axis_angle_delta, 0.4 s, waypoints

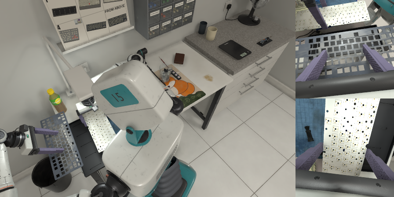R 429 -47 87, -1 0 -100, 43 90 -1, 119. L 452 178 154, -28 -58 -76, -90 43 1, 100. Base. Camera -165 268 1021, 36 -51 -78, -82 -57 -1

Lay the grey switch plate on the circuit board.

right position: 0.3 9.3 -1.3; rotation: 0.49 -0.18 0.85 1.2; gripper: 10.5
left position: 3.7 7.9 -0.8; rotation: 0.48 -0.26 0.84 1.4; gripper: 9.0
base: 0.0 0.0 0.0
